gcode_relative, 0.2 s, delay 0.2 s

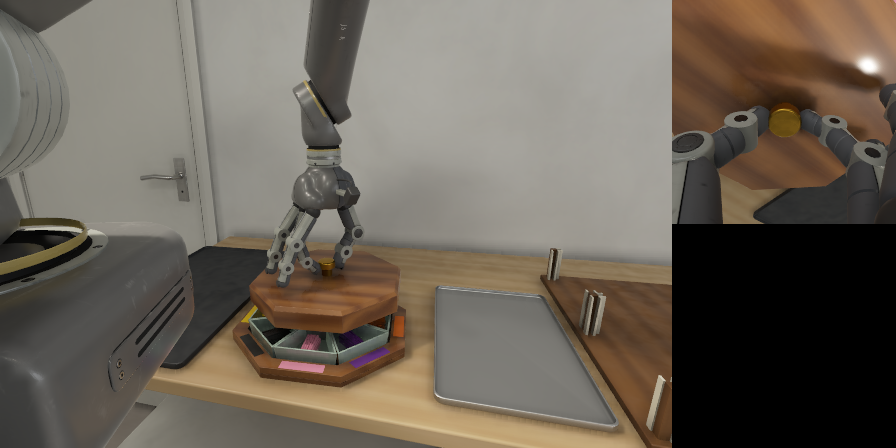R 487 -212 943, 1 0 -100, -43 90 0, 24, tips 0 -24 175, 30 95 176, 0 23 178, -30 97 175. Base. Camera -155 -222 1193, 96 -1 -27, -2 -100 -2

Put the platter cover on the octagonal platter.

G91 G1 X-5.1 Y1.9 Z-2.7 A0.0 B0.0 C0.0 S9.4
